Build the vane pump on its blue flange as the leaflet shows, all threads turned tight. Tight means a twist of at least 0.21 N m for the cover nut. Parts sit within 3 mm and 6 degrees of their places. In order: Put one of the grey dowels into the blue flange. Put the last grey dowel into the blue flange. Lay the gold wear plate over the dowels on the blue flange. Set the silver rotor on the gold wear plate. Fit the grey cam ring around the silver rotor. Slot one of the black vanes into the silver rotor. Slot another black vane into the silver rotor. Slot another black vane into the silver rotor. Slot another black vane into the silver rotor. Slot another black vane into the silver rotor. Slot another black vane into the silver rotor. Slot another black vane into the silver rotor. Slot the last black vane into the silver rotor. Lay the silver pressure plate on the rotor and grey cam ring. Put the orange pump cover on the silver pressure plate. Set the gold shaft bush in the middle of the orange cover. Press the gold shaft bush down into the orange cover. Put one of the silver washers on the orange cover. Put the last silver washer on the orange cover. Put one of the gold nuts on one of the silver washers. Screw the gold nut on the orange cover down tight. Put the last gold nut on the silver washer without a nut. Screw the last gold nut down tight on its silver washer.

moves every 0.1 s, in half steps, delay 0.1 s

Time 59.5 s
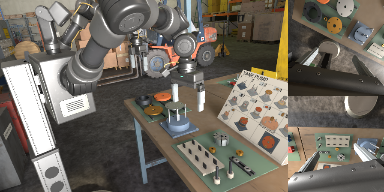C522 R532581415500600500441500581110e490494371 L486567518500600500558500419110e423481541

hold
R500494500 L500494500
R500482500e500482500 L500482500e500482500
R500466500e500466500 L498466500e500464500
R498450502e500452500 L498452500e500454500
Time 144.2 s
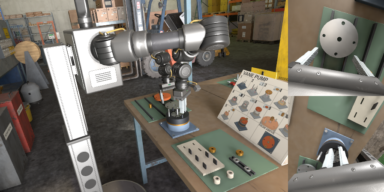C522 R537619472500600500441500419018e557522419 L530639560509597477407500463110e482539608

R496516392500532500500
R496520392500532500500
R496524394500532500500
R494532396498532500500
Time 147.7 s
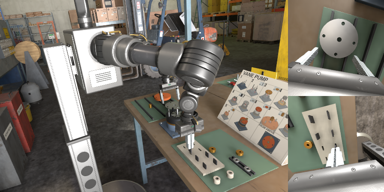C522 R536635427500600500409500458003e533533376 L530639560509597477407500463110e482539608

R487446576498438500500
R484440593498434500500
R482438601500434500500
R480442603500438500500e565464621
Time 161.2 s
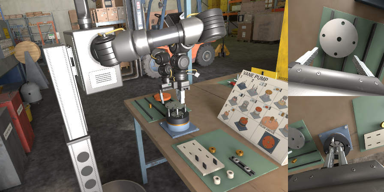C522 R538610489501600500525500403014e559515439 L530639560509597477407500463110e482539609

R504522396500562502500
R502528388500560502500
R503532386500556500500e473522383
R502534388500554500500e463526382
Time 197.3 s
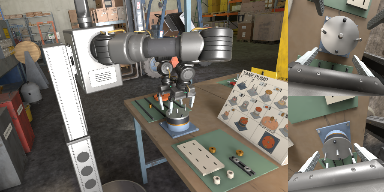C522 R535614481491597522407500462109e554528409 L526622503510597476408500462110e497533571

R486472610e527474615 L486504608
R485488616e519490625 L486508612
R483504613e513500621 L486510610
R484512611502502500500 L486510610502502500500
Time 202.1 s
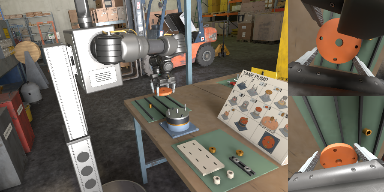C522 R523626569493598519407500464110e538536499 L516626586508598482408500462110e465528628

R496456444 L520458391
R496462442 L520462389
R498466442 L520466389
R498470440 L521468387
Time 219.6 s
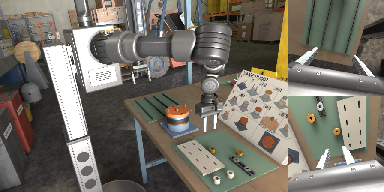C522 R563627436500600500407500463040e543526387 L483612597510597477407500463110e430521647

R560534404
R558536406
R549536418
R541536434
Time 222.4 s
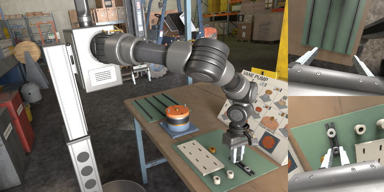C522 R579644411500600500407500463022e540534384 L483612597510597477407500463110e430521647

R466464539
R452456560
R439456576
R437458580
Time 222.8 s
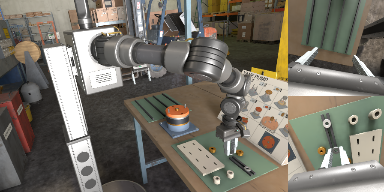C522 R573638418501600500407500463022e539532382 L483612597510597477407500463110e430522647

R435458581
R433460583
R433460583e530482541
R433462583
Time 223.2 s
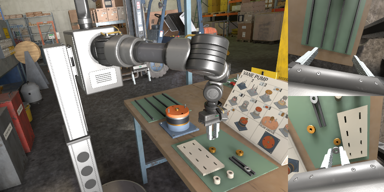C522 R560629434501600500407501463022e541530385 L483612597509597477407500463110e430522647

R433462583
R431464585
R433464583
R433464583e542476600
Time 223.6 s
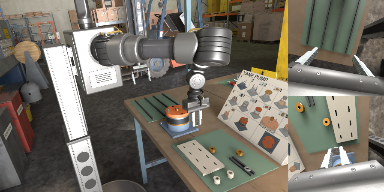C522 R546621451501600500407501463022e549527397 L483612597510597477407500463110e430522647

R431466585e541462616
R431468585e535454631
R433470583e525460633
R435470581e515466635
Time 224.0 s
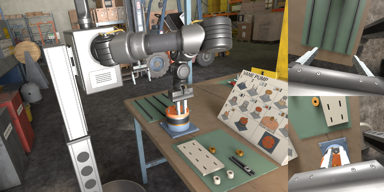C522 R532615468501600500407501463022e557520420 L483612597509597477407500463110e430522647

R443482566
R458494550
R477512527
R492522510
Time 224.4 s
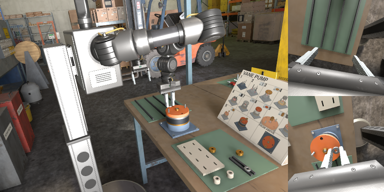C522 R520611483500600500407500463022e559516445 L483612597510597477407500463110e430522647

R500518500
hold
hold
hold
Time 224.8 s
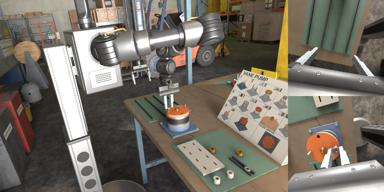C522 R520614484500600500407500463022e559519446 L483612597509597477407500463110e430522647

hold
hold
R500506498
R500512498
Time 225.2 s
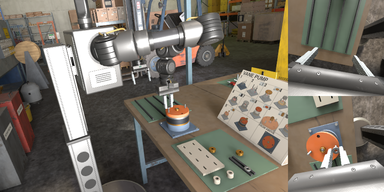C522 R520613484500600500407500463022e559519446 L483612597510597477407500463110e430522647

R500520500
R500524500
R500524500
R498522500
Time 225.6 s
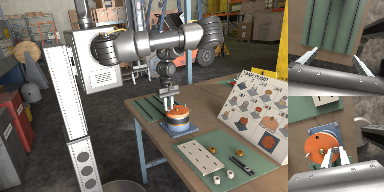C522 R520617484500600500407500463022e559522446 L483612597510597477407500463110e430522647

R500516500
R500506500
hold
hold
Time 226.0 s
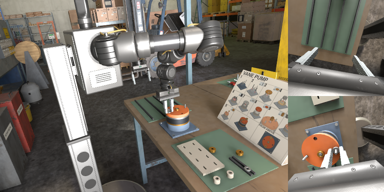C522 R520620484500600500407500463022e559525446 L483612597510597477407500463110e430522647

R500500500500500500513
hold
hold
hold
hold
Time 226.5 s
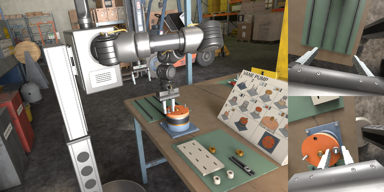C522 R520620484500600500407500463035e559525446 L483612597510597477407500463110e430522647

hold
R498484500
R500468500
R502456498
R504454492
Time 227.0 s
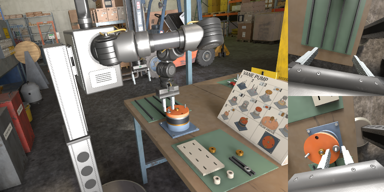C522 R520616484500600500407500463035e559523446 L483612597510597477407500463110e430522647

R519470473
R536492451e497486422
R553510428
R561518416500500500504
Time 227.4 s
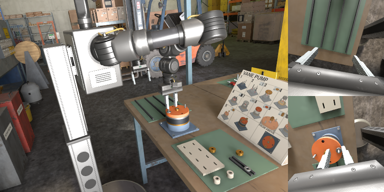C522 R525612477500600500407500463035e559517437 L483612598510597477407500463110e430522647

R566524411
R566526409
R566526413
R566526413e456514396
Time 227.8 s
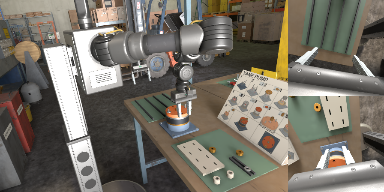C522 R538616459500600500407500463039e554521410 L483612597510597477407500463110e430522647

R566526413
R566528413
R564530412
R566528413
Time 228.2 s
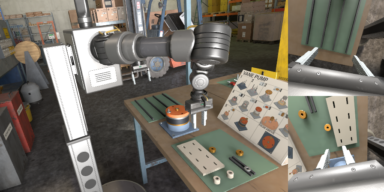C522 R553623439500600500407500463039e543525387 L483612597510597477407500463110e430522647

R566528413
R565530415
R566532413
R565532415
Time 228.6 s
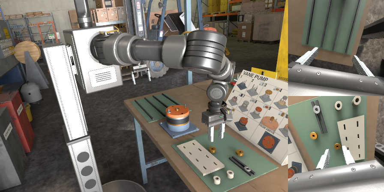C522 R564628424500600500407500463039e537527380 L483612597510597477407500463110e430522647

R563534414
R563534414
R561536420
R553536430
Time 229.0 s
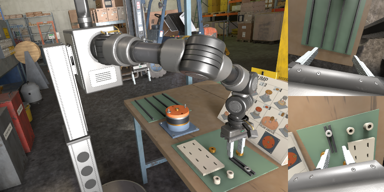C522 R577635406500600500407500463039e536530378 L483612597510597477407500463110e430522647

R536532453
R519524477
R506514492
hold
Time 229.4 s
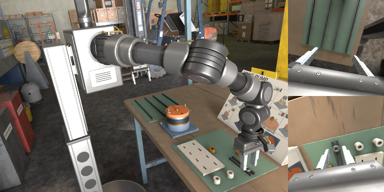C522 R584641398500600500407500463039e538534381 L483612597510597477407500463110e430521647

hold
hold
hold
R500504504
R498508504
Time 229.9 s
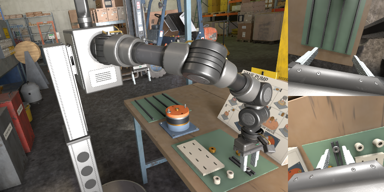C522 R584642397500600500407500463039e538534381 L483612597510597477407500463110e430521647

R498512504
R500512502
hold
hold
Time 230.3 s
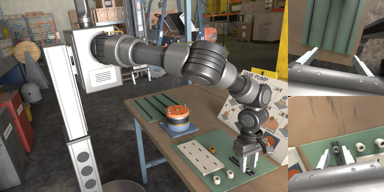C522 R584644398500600500407500463039e538535382 L483612597510597477407500463110e430521647

hold
R498500500500500500460
hold
hold
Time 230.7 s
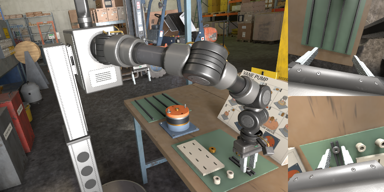C522 R584644398500600500407500463023e539535382 L483612597510597477407500463110e430521647

hold
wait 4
R498490508
R491478520
R480466545
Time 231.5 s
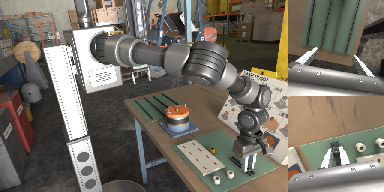C522 R584644399500600500407500463022e538535382 L483612597510597477407500463110e430522647

R469460571
R462458589
R458460594
R458462596
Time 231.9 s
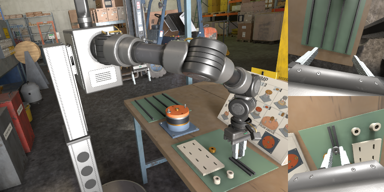C522 R577635414501600500407501463022e538531381 L483612597510597477407500463110e430521647

R458462596e525484529
R458464596e530482539
R458464594
R458464598
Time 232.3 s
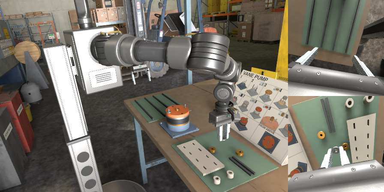C522 R569627433501600500407501463022e543528388 L483612597509597477407500463110e430522647

R458466598
R456468598
R458468598
R458468598e537480582
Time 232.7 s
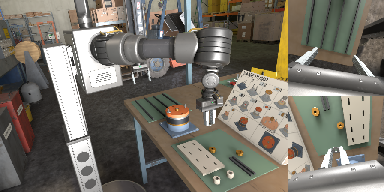C522 R561621450501600500407500463022e549527397 L483612597510597477407500463110e430522647

R458468598e534470593
R456470598e532460597
R456472596e524470603
R458472598e520474601
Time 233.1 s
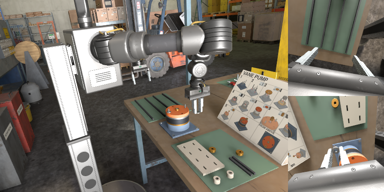C522 R553615470500600500407500463022e556522416 L483612597509597477407500463110e430521647

R458478594e514484599
R467484579e507486586
R474498557e503490564
R487510531e500492540
